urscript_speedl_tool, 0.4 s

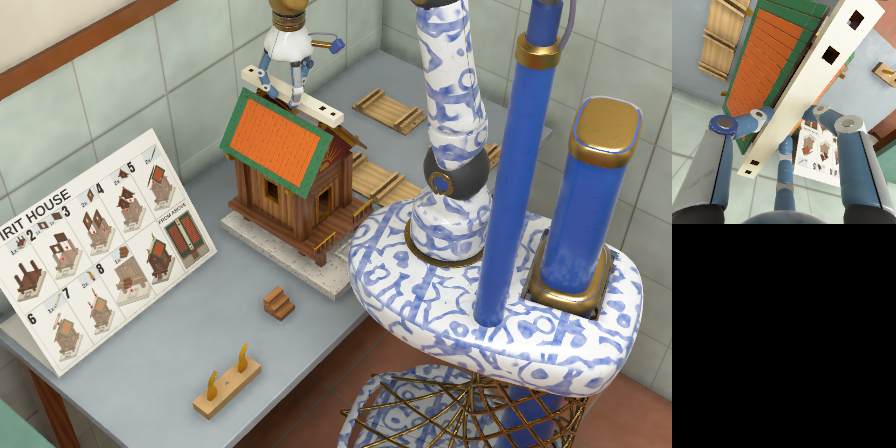R -89 1041 1386, -3 100 -3, -65 -4 -76, 37, tips 0 -22 148, 23 16 148, -24 16 148. Base. Camera 1408, 0 71 70, 100 0 0

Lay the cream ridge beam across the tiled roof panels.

speedl(in_tool([0.000, 0.000, 0.009, -0.01, -0.02, 0.00]), a=5)
rq_move(216)
set_thumb([0.000, 0.000, 0.000])
set_index([0.000, 0.000, 0.000])
set_middle([0.000, 0.000, 0.000])
set_base([0.000, 0.000, 0.000])
